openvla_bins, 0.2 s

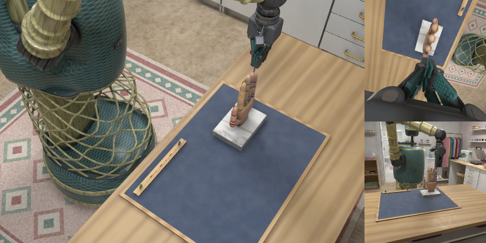R 224 -184 1294, 0 62 79, -82 -46 36, 1. Camera 1168, 1 -62 -79

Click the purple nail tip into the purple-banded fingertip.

128 132 132 128 128 128 0
